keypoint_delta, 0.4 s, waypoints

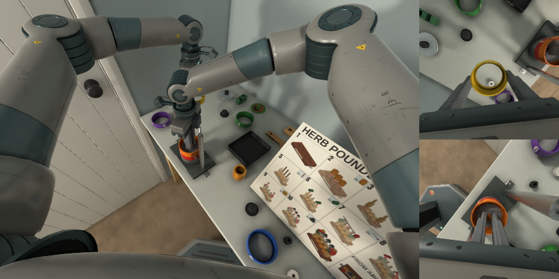R -74 532 387, 0 100 0, 36 0 93, 14. L -65 471 605, 0 100 0, -19 0 -98, 89. Base. Head 8 52. Camera 623, 0 79 61, 100 0 0

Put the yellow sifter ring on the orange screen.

R500501500495500487505500513 L500500500501500505499500495 B500500500
